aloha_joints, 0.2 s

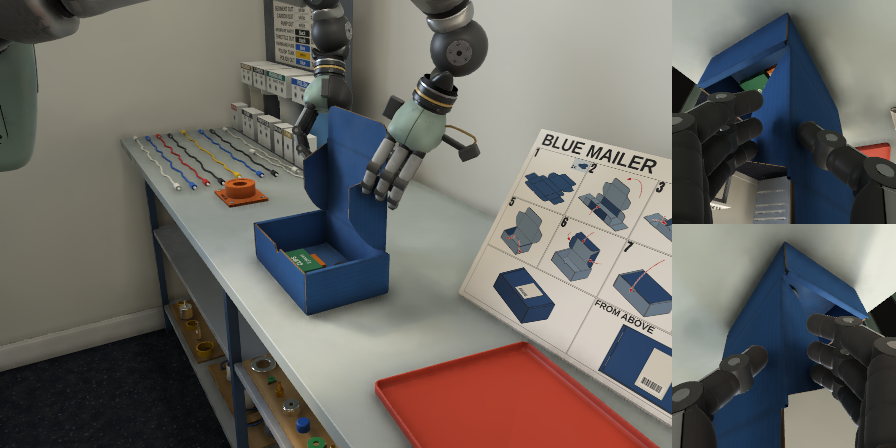R joints 104 21 -117 70 -66 43 -74, 592 -100 986, -24 32 -92, -80 -60 0, 30, tips 0 -22 142, 23 26 145, 0 26 145, -23 28 146. L joints 103 24 -114 73 -68 39 -72, 586 109 987, -23 -33 -92, 82 -57 0, 26, tips 0 19 141, 23 -24 145, 0 -24 145, -23 -28 146. Torso joints 756. Base. Camera 142 -783 1265, 43 82 -39, 89 -46 0
[1.801, 0.419, -1.985, 1.277, -1.192, 0.688, -1.259, 0.21, 0.000, 0.019, 0.141, 0.023, -0.024, 0.145, 0.000, -0.024, 0.145, -0.023, -0.028, 0.146, 1.821, 0.360, -2.047, 1.229, -1.158, 0.744, -1.291, 0.24, 0.000, -0.022, 0.142, 0.023, 0.026, 0.145, 0.000, 0.026, 0.145, -0.023, 0.028, 0.146, 0.756, 0.000, 0.000, 0.000]

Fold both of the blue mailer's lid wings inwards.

[1.710, 0.509, -1.879, 1.277, -1.135, 0.728, -1.143, 0.19, 0.000, 0.019, 0.142, 0.023, -0.022, 0.145, 0.000, -0.022, 0.145, -0.023, -0.020, 0.145, 1.733, 0.448, -1.940, 1.227, -1.112, 0.778, -1.180, 0.26, 0.000, -0.025, 0.143, 0.023, 0.025, 0.146, 0.000, 0.026, 0.146, -0.023, 0.028, 0.147, 0.756, 0.000, 0.000, 0.000]
